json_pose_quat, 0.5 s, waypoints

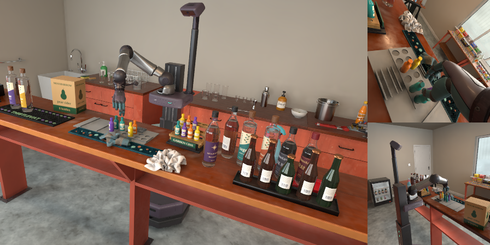R 545 -62 129, 0 1 -100, 84 54 0, 27, tips 15 26 124, 24 68 126, 6 68 125, -10 41 66, -21 39 59. Base. Camera 1826 819 674, -88 -32 -35, -37 92 9
{"arm": {"position": [0.545, -0.062, 0.129], "rotation": [0.004, -0.479, -0.878, -0.003], "gripper": 0.027, "thumb": [0.015, 0.026, 0.124], "index": [0.024, 0.068, 0.126], "middle": [0.006, 0.068, 0.125], "ring": [-0.010, 0.041, 0.066], "little": [-0.021, 0.039, 0.059]}, "base": [0.000, 0.000, 0.000]}

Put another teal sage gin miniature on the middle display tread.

{"arm": {"position": [0.546, -0.061, 0.099], "rotation": [-0.001, -0.478, -0.878, -0.001], "index": [0.024, 0.069, 0.126], "middle": [0.006, 0.069, 0.125]}}
